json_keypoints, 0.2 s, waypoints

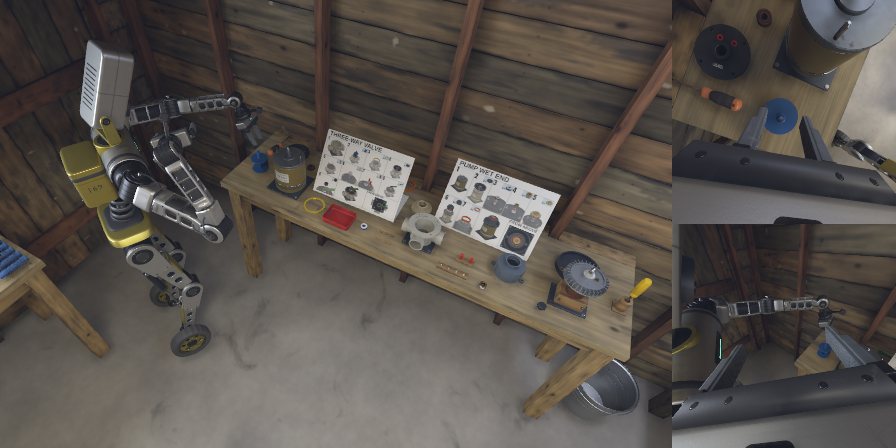R 237 -158 531, 35 89 -29, 94 -30 19, 110. L 625 113 177, 24 -31 -92, -80 -61 0, 46. Base. Camera 38 -1395 1352, 38 55 -75, 83 -55 2
{"right": {"points": [195.1, -264.6, 566.1, 175.8, -138.1, 518.8, 297.4, -177.3, 543.0]}, "left": {"points": [596.6, 151.0, 287.0, 599.1, 93.4, 176.8, 651.4, 133.2, 176.8]}, "base": [0.0, 0.0, 0.000]}

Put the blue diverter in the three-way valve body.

{"right": {"points": [195.1, -264.7, 566.0, 175.7, -138.1, 518.9, 297.3, -177.2, 543.0]}, "left": {"points": [595.8, 150.7, 277.9, 599.0, 93.3, 167.6, 651.4, 133.1, 168.0]}}
